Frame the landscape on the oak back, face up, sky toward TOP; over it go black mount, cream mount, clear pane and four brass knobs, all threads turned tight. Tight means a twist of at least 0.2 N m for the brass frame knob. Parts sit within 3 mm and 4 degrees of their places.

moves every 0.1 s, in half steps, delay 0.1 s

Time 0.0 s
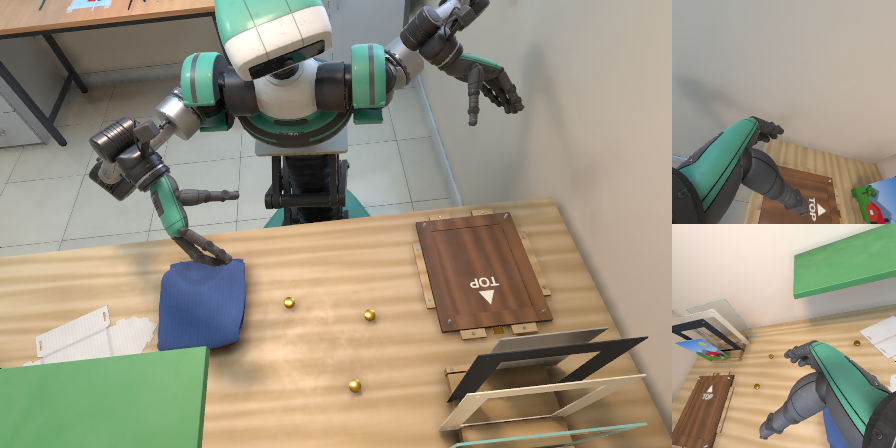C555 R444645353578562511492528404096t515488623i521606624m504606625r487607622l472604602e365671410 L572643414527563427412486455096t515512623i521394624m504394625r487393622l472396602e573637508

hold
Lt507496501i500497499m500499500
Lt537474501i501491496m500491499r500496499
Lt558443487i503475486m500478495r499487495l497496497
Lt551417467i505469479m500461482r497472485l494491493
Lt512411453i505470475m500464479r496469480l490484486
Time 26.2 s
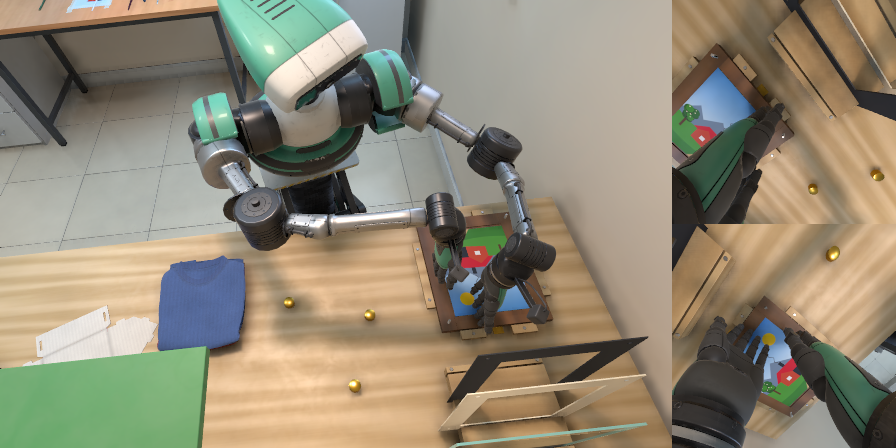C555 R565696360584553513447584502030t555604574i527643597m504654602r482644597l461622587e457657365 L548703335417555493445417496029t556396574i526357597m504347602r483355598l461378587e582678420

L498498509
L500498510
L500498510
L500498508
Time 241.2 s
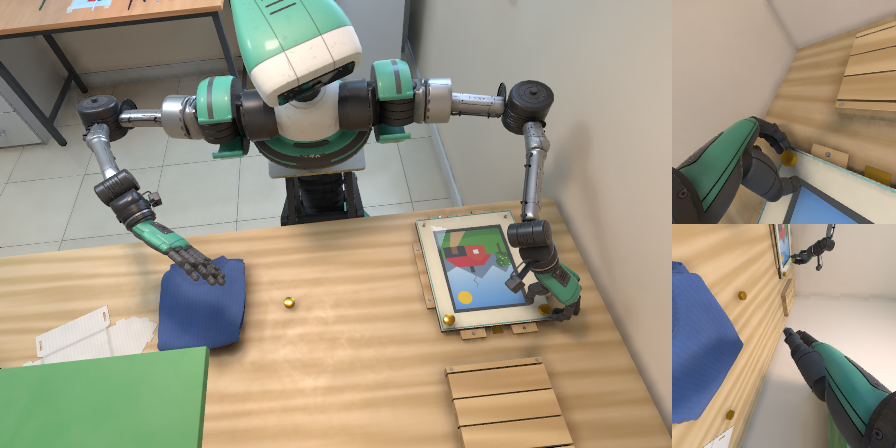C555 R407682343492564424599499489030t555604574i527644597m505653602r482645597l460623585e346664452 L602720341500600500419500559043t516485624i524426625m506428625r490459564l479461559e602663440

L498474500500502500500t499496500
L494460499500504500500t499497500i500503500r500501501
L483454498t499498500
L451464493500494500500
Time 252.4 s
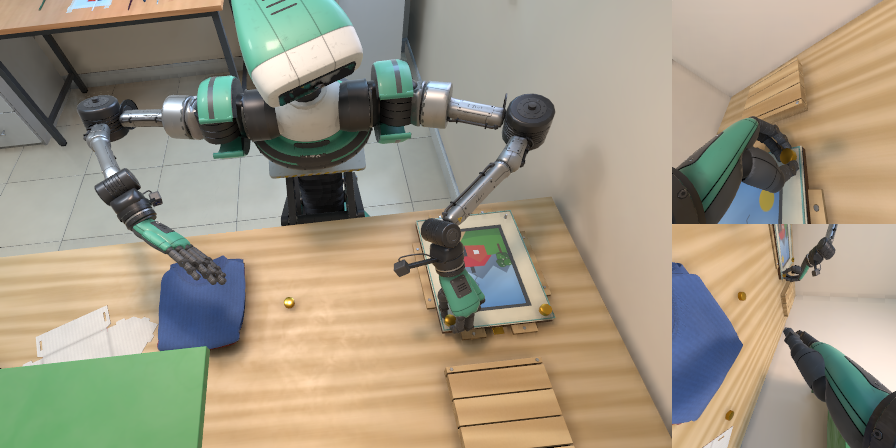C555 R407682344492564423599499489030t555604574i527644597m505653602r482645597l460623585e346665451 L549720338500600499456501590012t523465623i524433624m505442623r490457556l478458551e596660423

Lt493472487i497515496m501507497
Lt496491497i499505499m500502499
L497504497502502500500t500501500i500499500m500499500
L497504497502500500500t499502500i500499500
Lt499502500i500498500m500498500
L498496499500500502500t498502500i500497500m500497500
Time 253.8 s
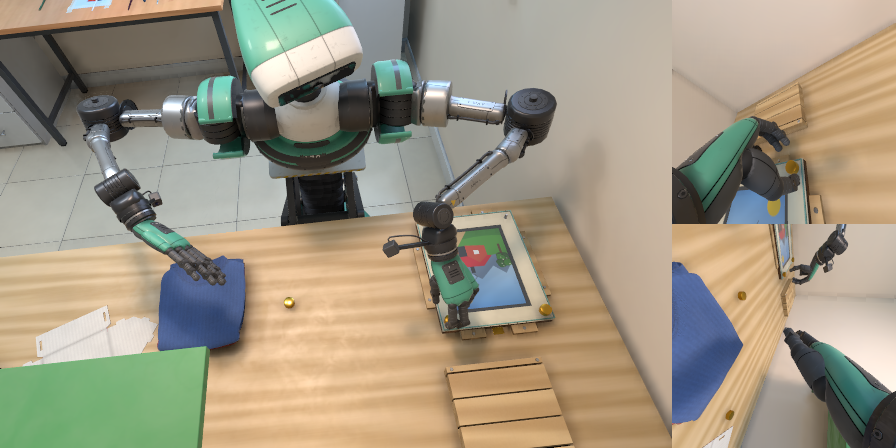C555 R407682343492564424599499489030t555604574i527644597m505653602r482645597l460623585e346665451 L542707337501599486464514592044t516482624i524422625m506423625r490460564l479461558e597657425

L406462502447532494500e498504492
L404460503447534494500e491504482
L406462502447534494500e490508476
L412468501449532494500e486514468
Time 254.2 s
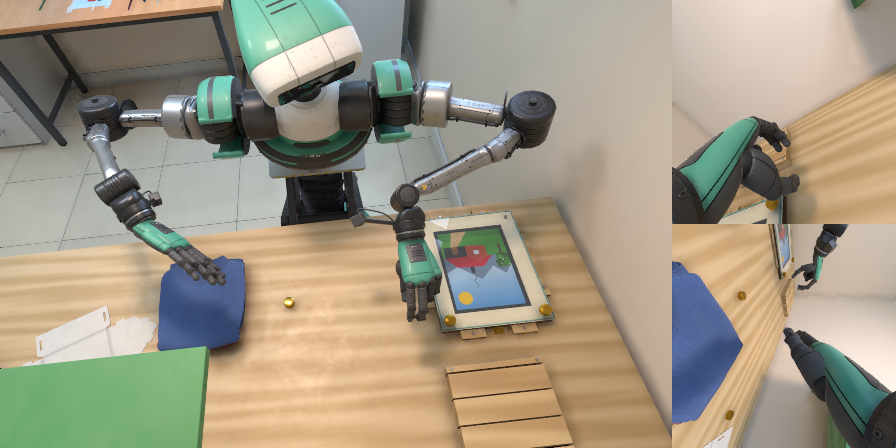C555 R407682343492564424599499489030t555604574i527644597m505653602r482645597l460623585e346664451 L522697337497587451486548586043t515482624i524424625m506424625r490460565l479461559e596657423

L419468499453530495500e486512468
L440478500466524496500
L461486499479516499500
L482492500490508500500
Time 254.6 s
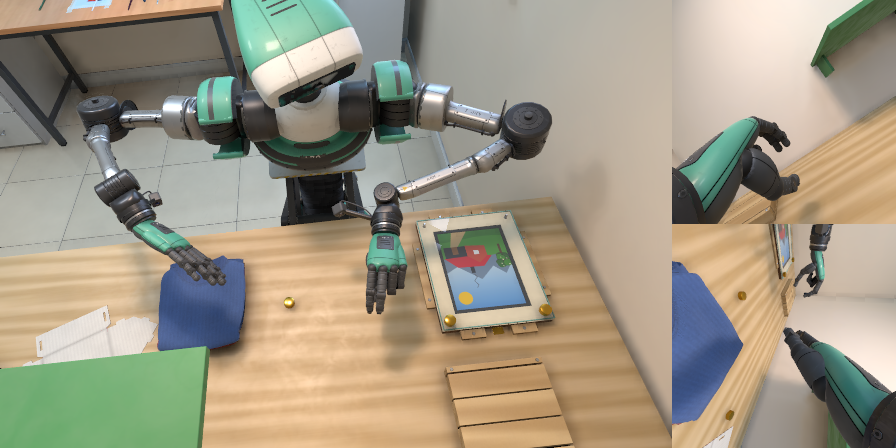C555 R407682343492564424599499489030t555604574i527644597m505653602r482645597l460623585e346665451 L506691337487568428504573568043t515482624i524424625m506424625r490460566l479461559e593660417

L494496499496502501500
hold
L502500500
B499500500
B490499502
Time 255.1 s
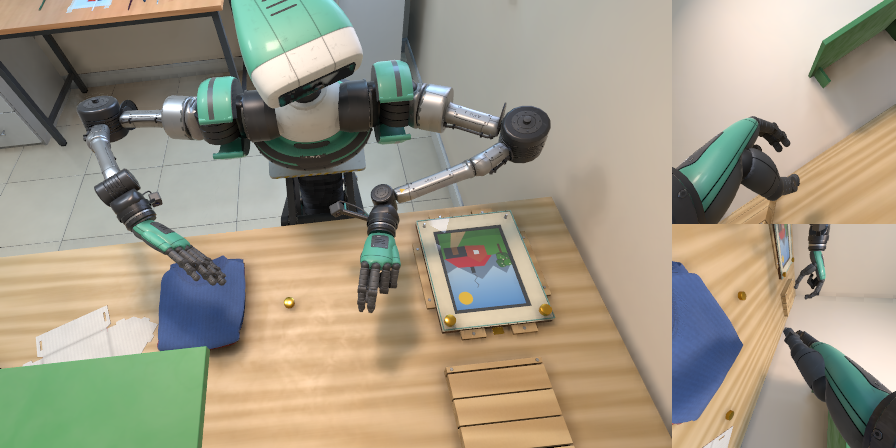C555 R407682343492564424599499489030t555604574i527644597m505653602r482645597l460623585e346665451 L503689337484564425506576564043t515482624i524424625m506424625r490460566l479461559e592661416

B475498505
B462497507
L499490513498500499500 B459497508
B467498506
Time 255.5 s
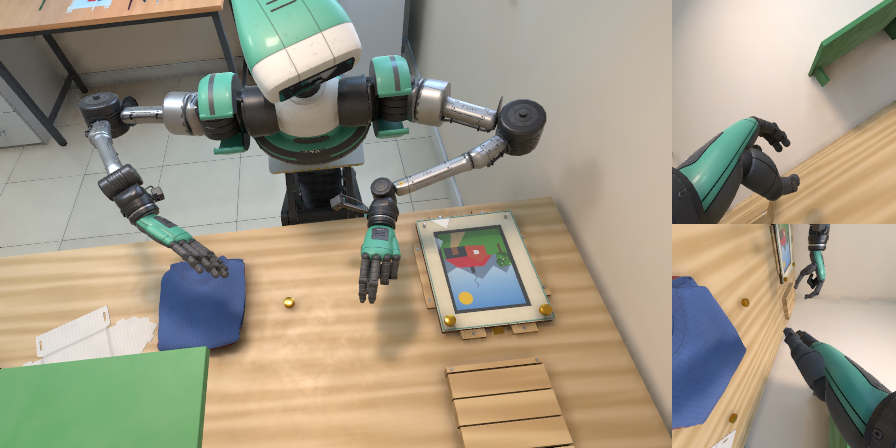C555 R408682350493564424600499490030t555604574i527644597m505653602r482645597l460623585e345665459 L504690345485565425505576565043t515482624i524424625m506424625r490460566l479461559e592661426

B483499503
L501508487
hold
hold
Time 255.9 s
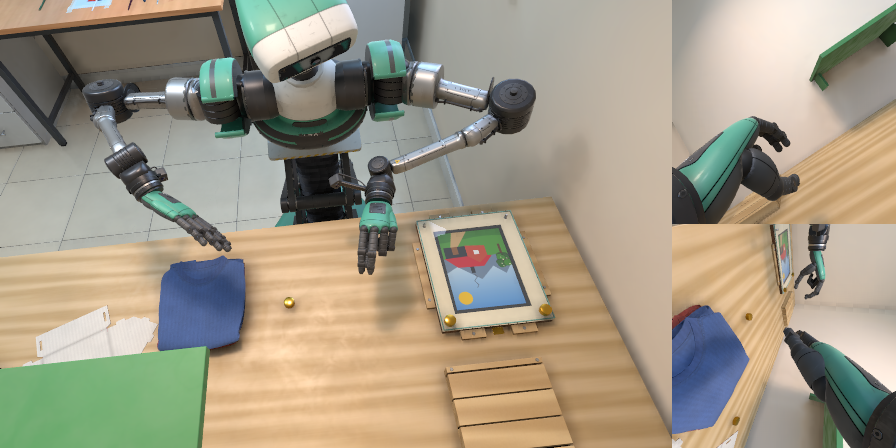C555 R408682361494564423600499491030t555604574i527644597m505653602r482645597l460623585e344665466 L504689356486564424505577564043t515482624i524424625m506424625r490460566l479461559e591661436

hold
hold
hold
hold
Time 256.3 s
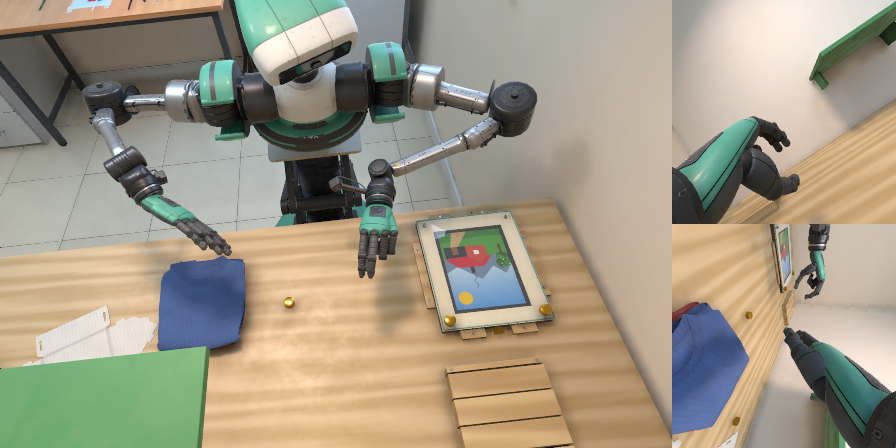C555 R408682360494564423600499491030t555604574i527644597m505653602r482645597l460623585e344665466 L504689355486564425505577564043t515482624i524424625m506424625r490460566l479461559e591661436

hold
hold
hold
L487502499507504496500
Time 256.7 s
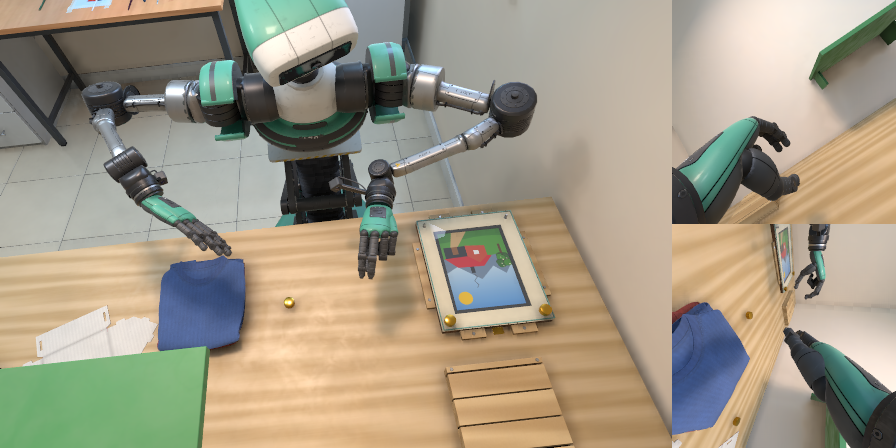C555 R408682359494564423600499491030t555604574i527644597m505653602r482645597l460623585e344665466 L504689355486564425505576564043t515482624i524424625m506424625r490460566l479461559e591661436

L470508495515510492500
L444514491528520487500
L423522490539526482500e463456451
L410524487546532478500e442436440
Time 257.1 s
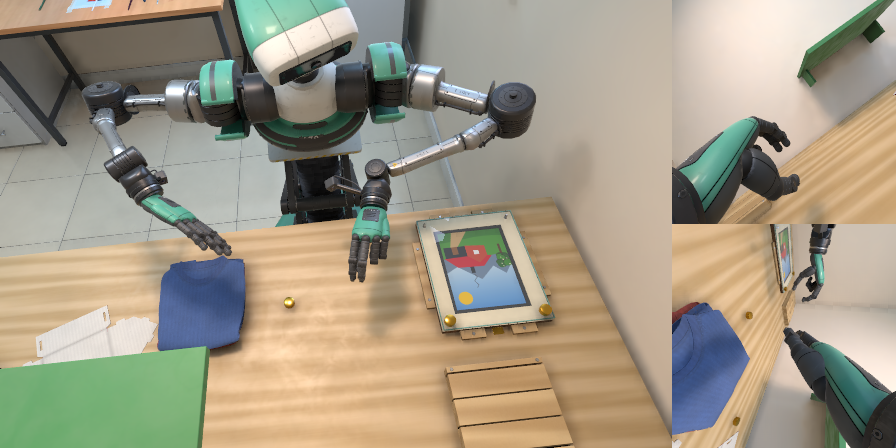C555 R408682359494564423600499491030t555604574i527644597m505653602r482645597l460623585e344665466 L498692354485573433514569571043t515482624i524424625m506424625r490460566l479461559e588658432

L402526485550534475500e426430434
L400526485550534475500e412432433
Re502494500 L398530488550534477500e398440436
L404528486546532478500
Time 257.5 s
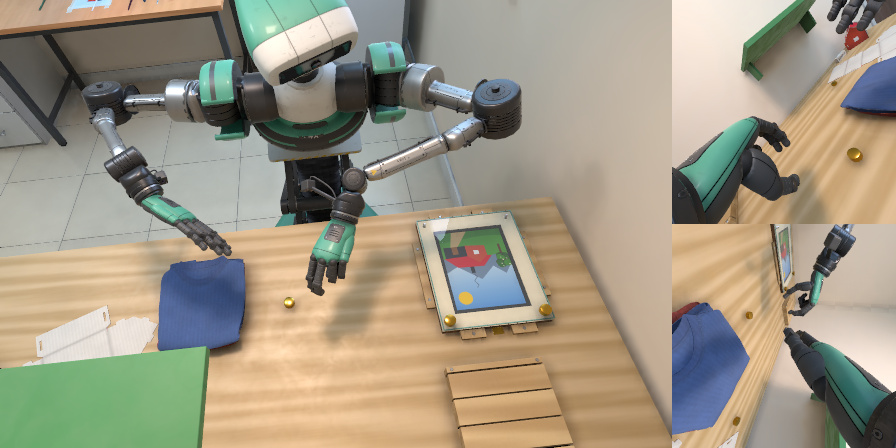C555 R408682359494564423600499491030t555604574i527644597m505653602r482645597l460623585e344664466 L480698353487591461539541582043t515482624i524424625m506424625r490460566l479461559e573645419

L415538488543530481500
L436540491532522486500
L460546495521514493500
L482538500509506496500
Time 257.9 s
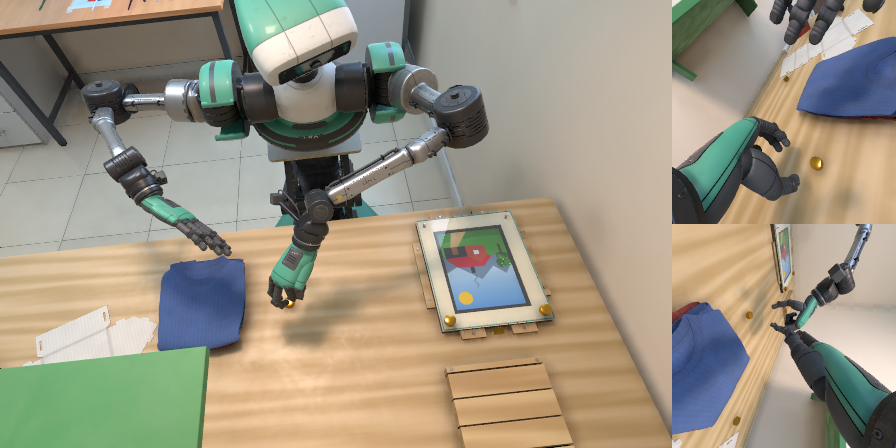C555 R408682359494564423600499491030t555604574i527644597m505653602r482645597l460623585e344664466 L460707352498600496562504578043t515482624i524424625m506424625r490460566l479461559e553640408

L496528501
L502514500
hold
hold
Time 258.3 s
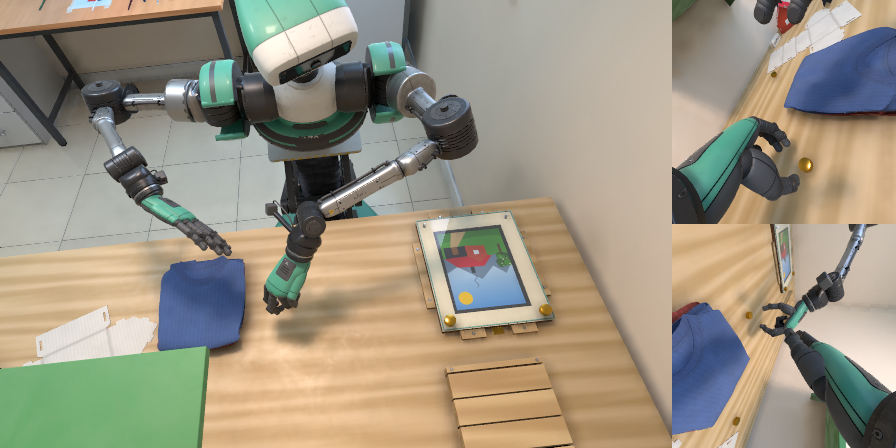C555 R408682359494564423600499492030t555604574i527644597m505653602r482645597l460623585e344664466 L458713352500600500565500576043t515482624i524424625m506424625r490460566l479461559e549644405

hold
L498518507e498502499
L497538511e497508497
L497546511e497514495
L499542506e497514495
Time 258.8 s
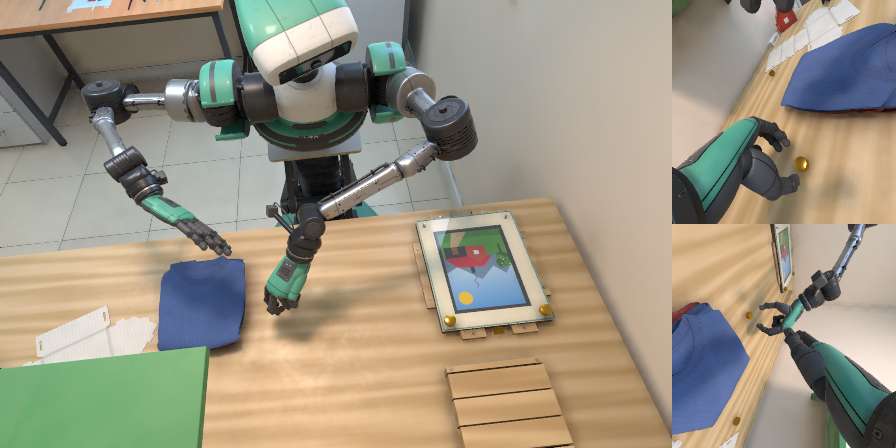C555 R408682359494564423600499491030t555604574i527644597m505653602r482645597l460623585e344664466 L458717353500600500564500576043t515482624i524424625m506424625r490460566l479461559e549645405

L501536504e497514495
L500530502e499514496
L500522500e497510497
L500518500
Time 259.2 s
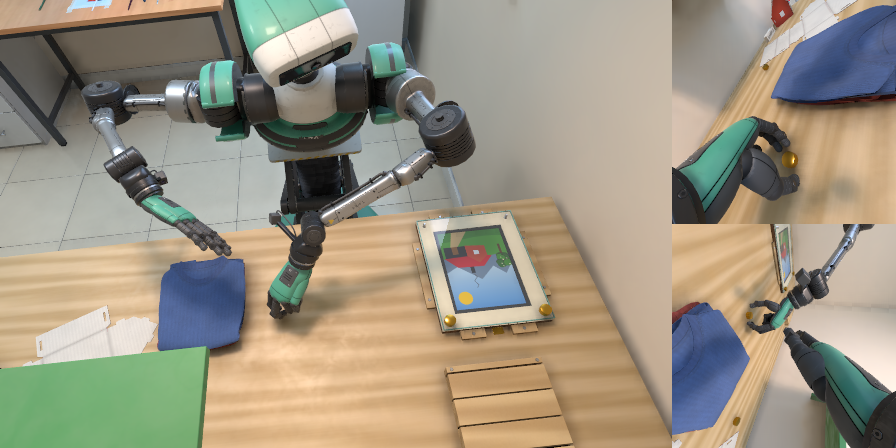C555 R408682359494564423600499491030t555604574i527644597m505653602r482645597l460623585e344664466 L458724354500600500564500577043t515482624i524424625m506424625r490460566l479461559e548648404

hold
L500512502
hold
L500512502500502500500
hold
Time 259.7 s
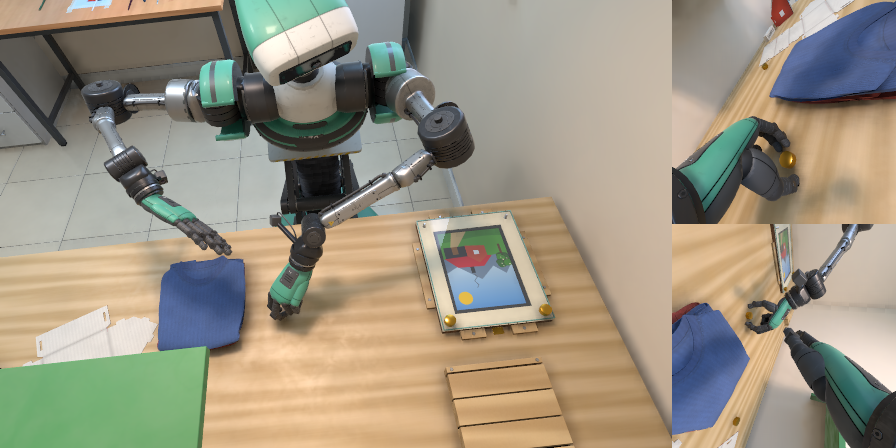C555 R408682360494564423600499492030t555604574i527644597m505653602r482645597l460623585e344664466 L457725354500600500564500577043t515483624i524425625m506424625r490460566l479461559e548648404

hold
L500504502t500498500i500502500m500502500
L501496504t500496500i500504500m500505500
Lt500496500
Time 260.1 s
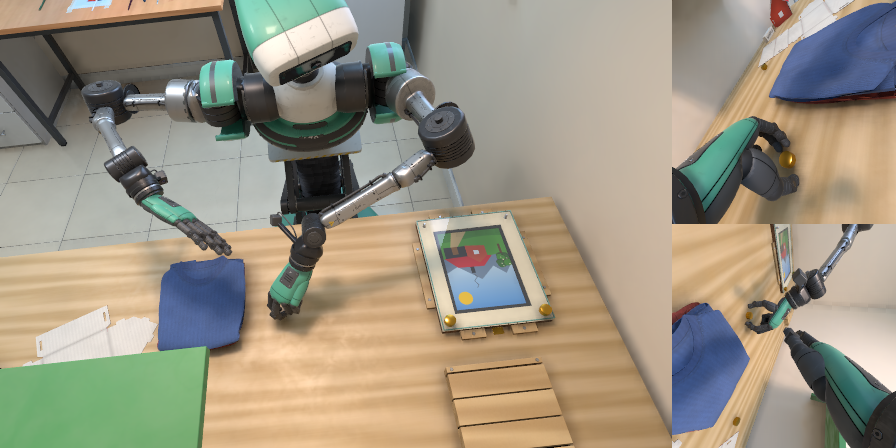C555 R408682359494564423600499492030t555604574i527644597m505653602r482645597l460623585e344664466 L457725354500600500565500576042t515482624i524425625m506425625r490460566l479461559e548649404

L500496502t500496500i500504500m500505500
Lt500496500i500504500m500505500
Li500504500m500505500
Lt500497500i500504500m500505500
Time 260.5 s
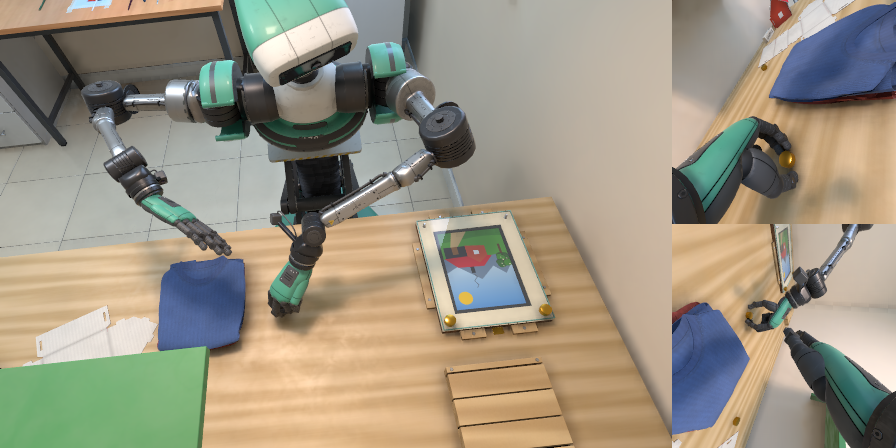C555 R408682359494564423600499492030t555604574i527644597m505653602r482645597l460623585e344664466 L457725355500600500565500576031t515477624i524431625m506432625r490460566l479461559e548648404

Lt500497500i500504500m500505500
Lt500496500i500504500m500505500
Lt500496500i500504500m500505500
Lt500496500i500504500m500505500
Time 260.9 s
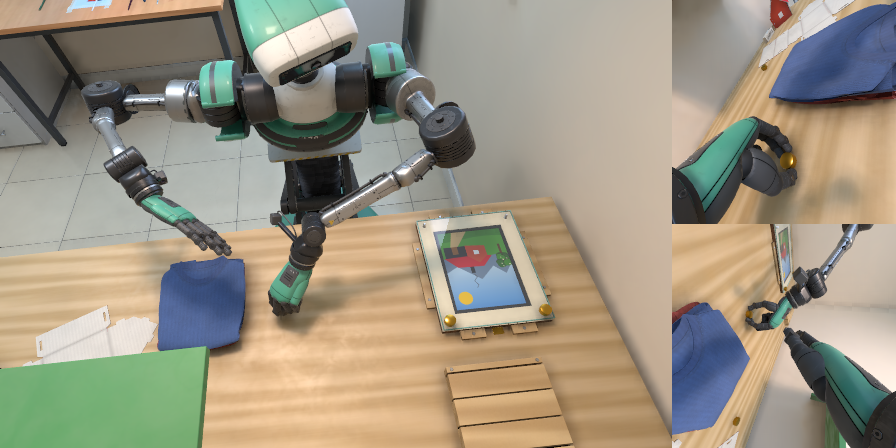C555 R408682359494564423600499491030t555604574i527644597m505653602r482645597l460623585e344664466 L457725355500600500565500576022t515473624i524435625m506437625r490460566l479461559e548648404

L500498500t500501500i500504500m501500500
L500492500t500499500i500501500m500501499
L500484500t501491498i499503499m500504498r500500499
L500470502t502482495i499505498m500508497r500500497l500500498
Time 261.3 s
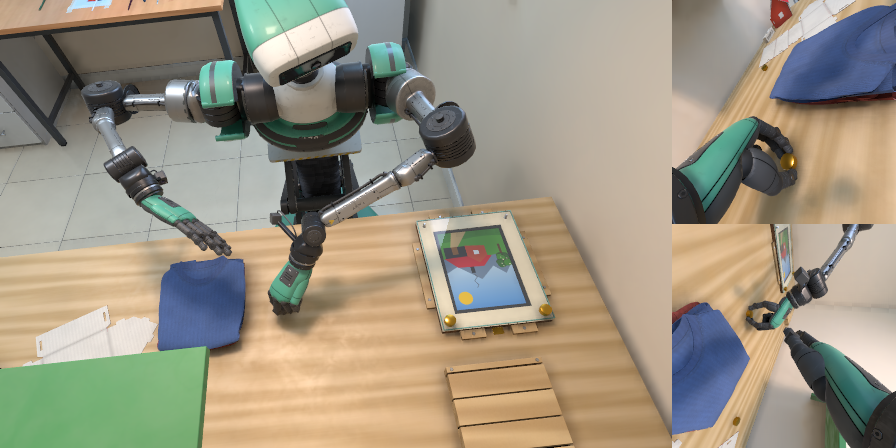C555 R408682359494564423600499491030t555604574i527644597m505653602r482645597l460623585e344664466 L457724354500600500565500576021t515474625i524438625m506439625r490460566l479461559e548648404

L500458502500498500500t502480494i499508497m500509496l501500497
L508452500497492505500i499509497m500509496r500500497e511474512
L518452500494482510500m499510496r500500497l501499497
L531458501489470515500t501482495
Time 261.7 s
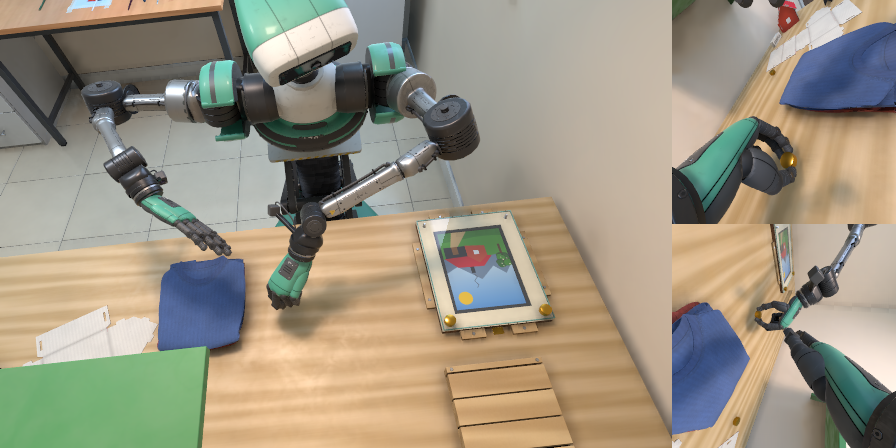C555 R408682359494564423600499492030t555604574i527644597m505653602r482645597l460623585e344664466 L458716354498600498562503579017t516471624i524438625m507439625r490460562l479461556e550644406

L542464502486460520500i498509497r500500497l500500498
L550468502483454523500t501481494r500499497l500500498
L552470502481450525500t501480494i498510497m500510496l500500498
L554472501482448527500r500499498l500499498
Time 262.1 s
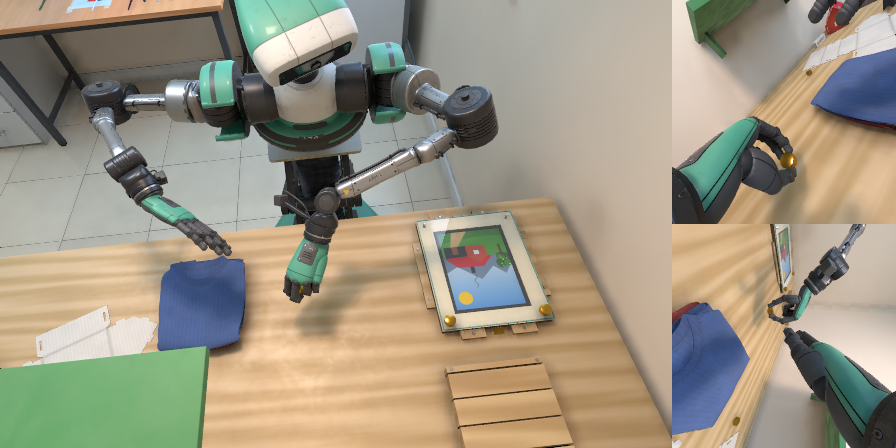C555 R408682359494564423600499492030t555604574i527644597m505653602r482645597l460623585e344664466 L467708354485598485535519592017t515471624i524438625m506440625r490460559l479460554e560642411

L552472502482448527500r499499498l500499498e535516518
Re500506498 L552472502482448527500t502480493e526512514
L550472502481448525500
L550476504481448525500r500498499l500499499
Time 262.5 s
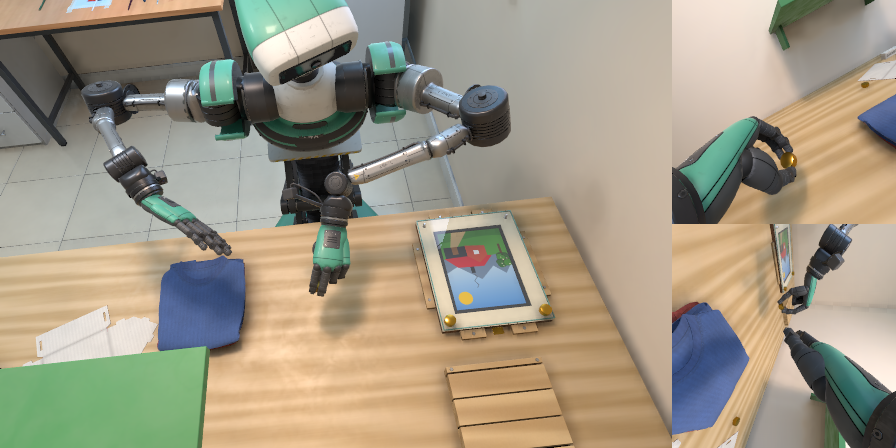C555 R408682359494564423600499492030t555604574i527644597m505653602r482645597l460623585e344664466 L478702353475590465493534594017t515471624i524438625m507440625r490459557l478459551e568645415

L550472502481448525500
L550474502481448525500e499510496
L549474500481448525500e494506493
L546474501483452525500e490504492
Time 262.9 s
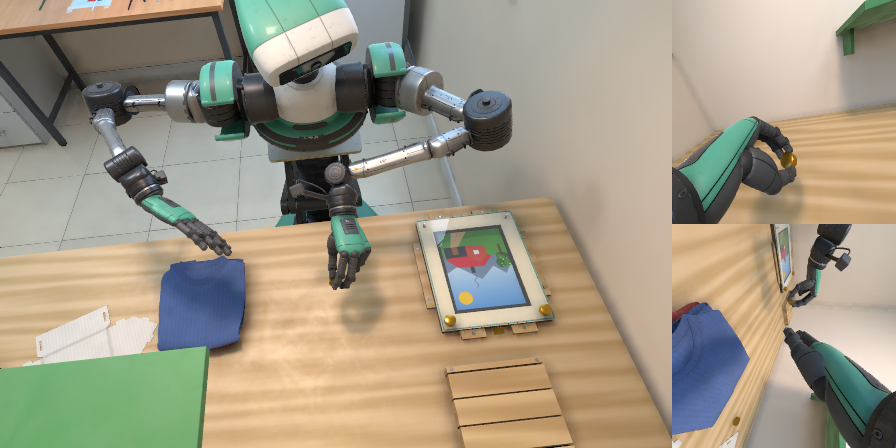C555 R408682359494564423600499492030t555604574i527644597m505653602r482645597l460623585e344665466 L489695352475579444453540579017t515470624i524438625m507440625r490457556l478458551e571649415

L539480501487456522500
L529486501489466515500
L518490500494478508500
L508494500497490505500
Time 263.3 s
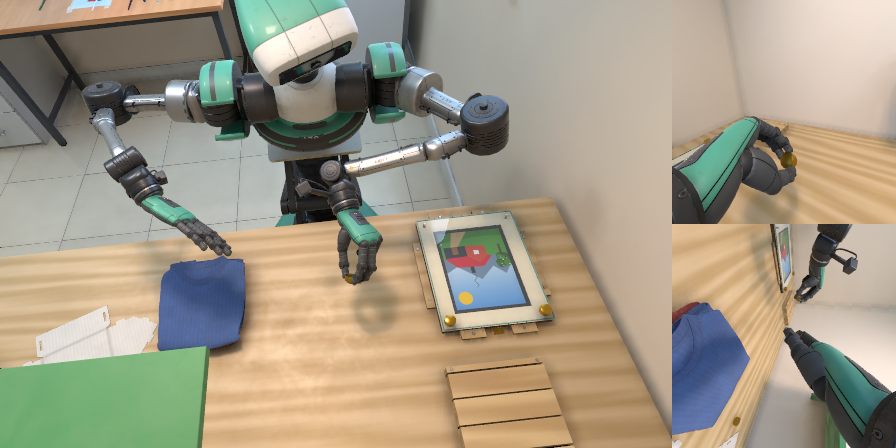C555 R408682359494564423600499492030t555604574i527644597m505653602r482645597l460623585e344665466 L496691352482570431428538558017t515470624i524438625m507440625r490457556l478458551e569651414

hold
hold
hold
B500500503
B499500513
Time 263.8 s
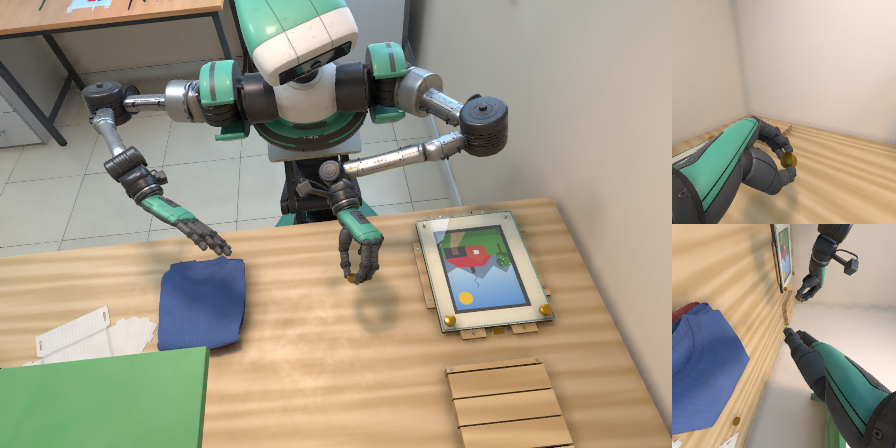C555 R408682359494564423600499492030t555604574i527644597m505653602r482645597l460623585e344665466 L497691352482570431426537556017t515470624i524438625m507440625r490457556l478458551e569651413

B497501528
B495501543
B494501555
B493501564
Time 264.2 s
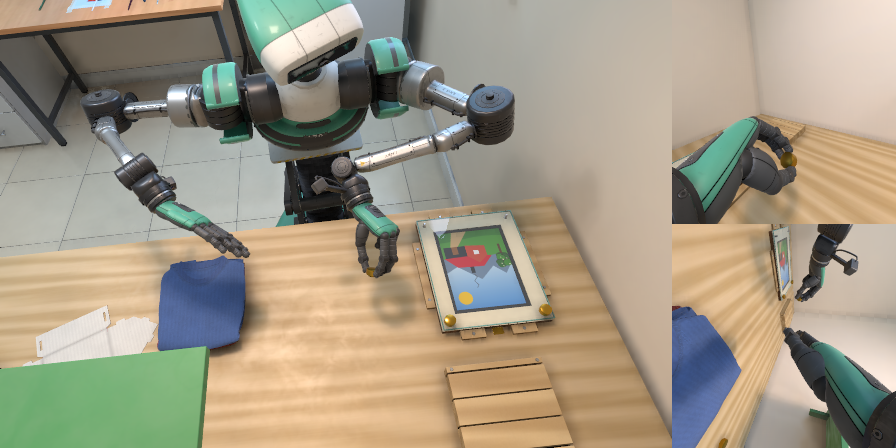C555 R420682355501564423600499501030t555604574i527644597m505653602r482645597l460623585e346665458 L510691356489570429421537549017t515470624i524438625m507440625r490457556l478458551e574651422

B493501571
B492501574
B492501575
B493502572
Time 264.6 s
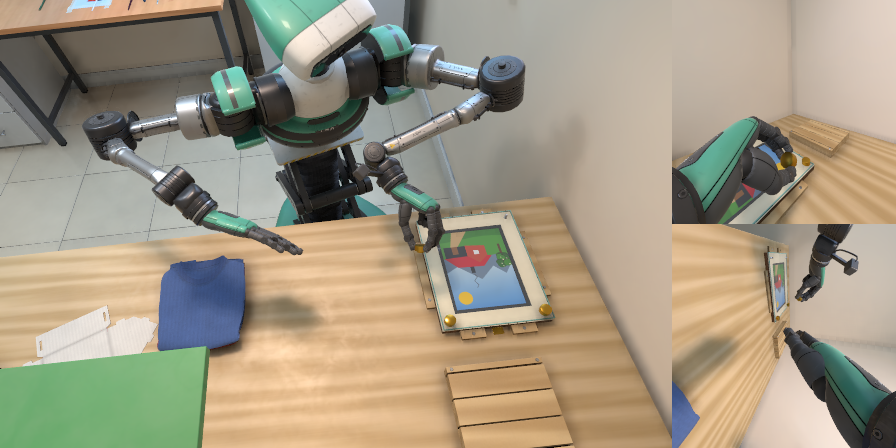C555 R449682351517564425598499522030t555604574i527644597m505653602r482645597l460623585e355665437 L537691370504570429413537532017t515470624i524438625m507440625r490457556l478458551e586651447

B494501565
B494501555
B495501544
B497501531
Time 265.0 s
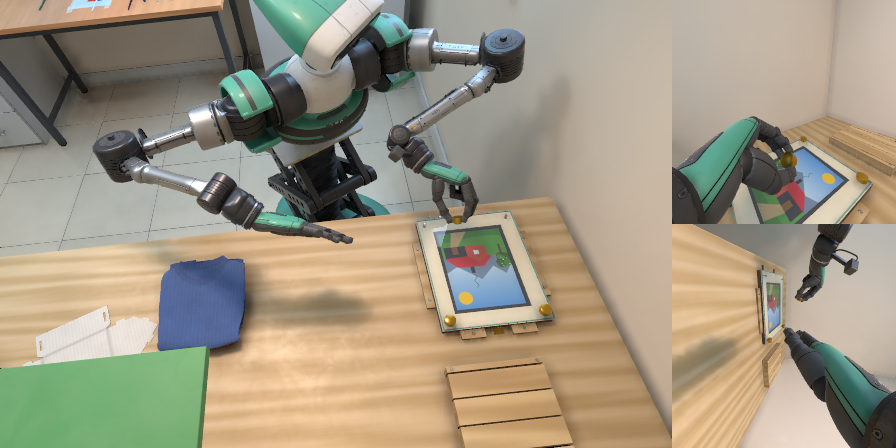C555 R475682352530564429592499539030t555604574i527644597m505653602r482645597l460623585e367665418 L557691387517570430408537515017t515470624i524438625m507440625r490457556l478458551e592651473

B499500515
hold
hold
hold
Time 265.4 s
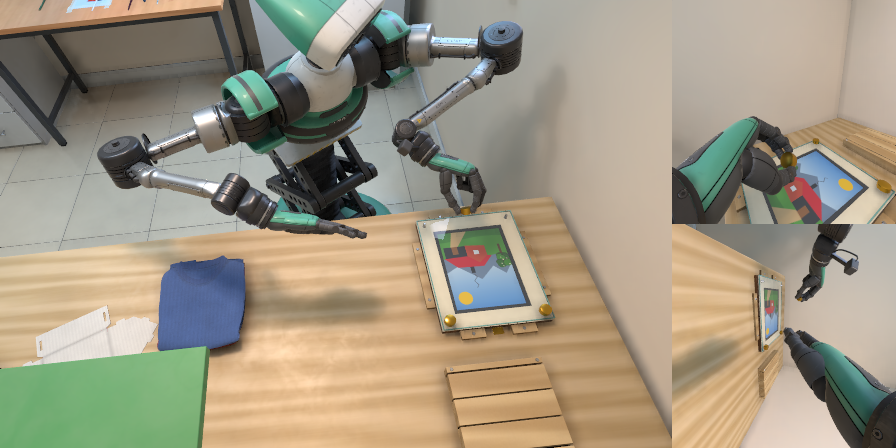C555 R480682353533564431591499542030t555604574i527644597m505653602r482645597l460623585e372665413 L562691391519570431408537512017t515470624i524438625m507440625r490457556l478458551e593651480

hold
L505500505503492503500
L512504507504484509500
L523508509508472515500
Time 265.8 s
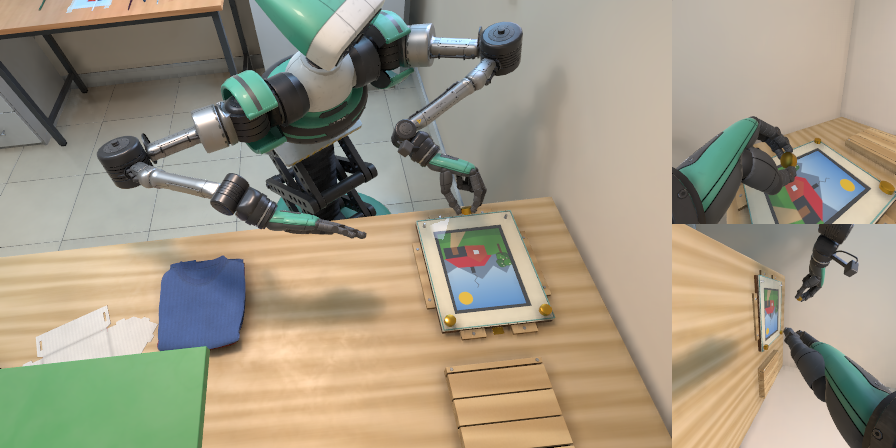C555 R480682353533564431591499542030t555604574i527644597m505653602r482645597l460623585e372665413 L562691392521571433407535509017t515470624i524438625m507440625r490457556l478458551e593651480

L532512513511462520500
L539514517514454525500e491510480
L544516520517448529500e491510480
L546516520517446529500e491508482
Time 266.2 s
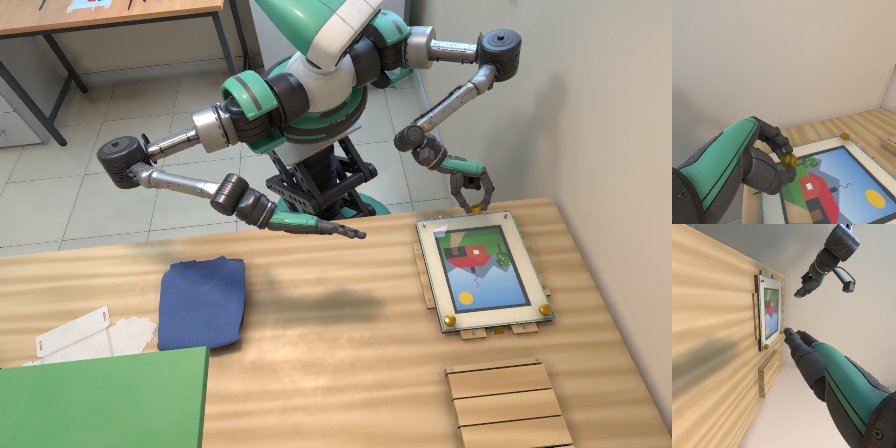C555 R480682353533564431591499542030t555604574i527644597m505653602r482645597l460623585e372665414 L570694395526580447404521484017t515470624i524438625m507440625r490457556l478458551e592654477

L548516519517446529500e490492484
L548514519515446527500e489472490
L548514519515446527500e487468489
L550514519517446529500e487474489
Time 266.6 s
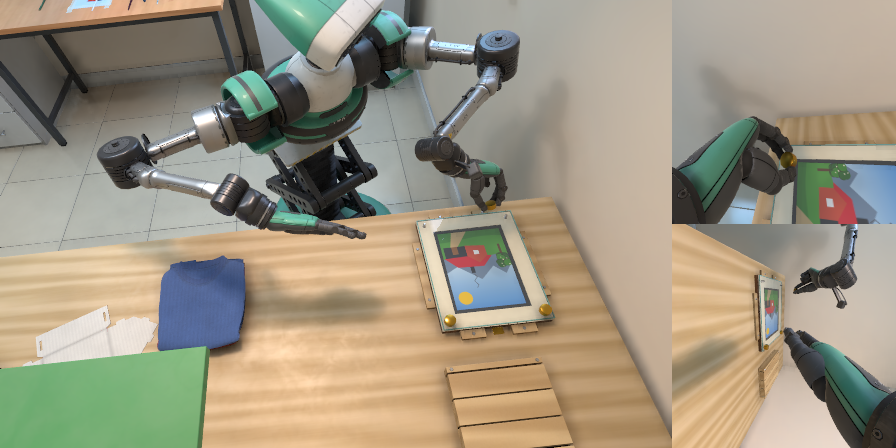C555 R480682353533564431591499542030t555604574i527644597m505653602r482645597l460623585e372665413 L580698399525591468414506449017t515470624i524438625m507440625r490457556l478458551e590652474

L550516519517448529500e486480487
L550516521515448529500e486482487
L548516521515448527500e486488485
L546522520514452525500e485496479
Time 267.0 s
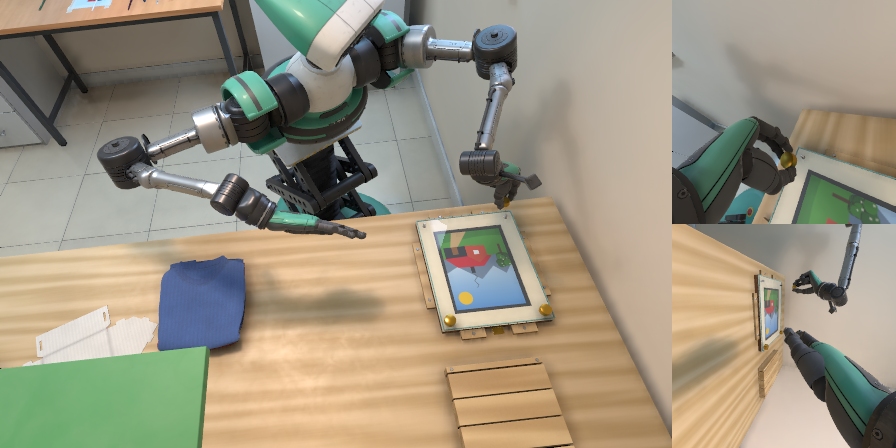C555 R480682353533564431591499542030t555604574i527644597m505653602r482645597l460623585e372665414 L590702404514598488440499420017t516470624i524438625m507440625r490457556l478458551e587647471

L541528515513458521500e483504473
L530532511510470516500e485504481
L516538508504482509500e492508483
L507532504501492504500e496506493
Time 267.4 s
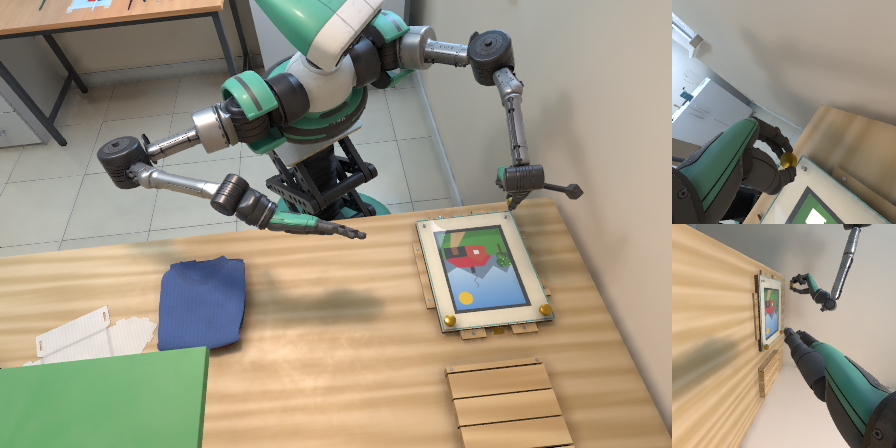C555 R480682353533564431591499542030t555604574i527644597m505653602r482645597l460623585e372665414 L597709407501600499463500407017t516470624i524438625m507440625r490457556l478458551e583648466

L503526503
L500510500
hold
hold
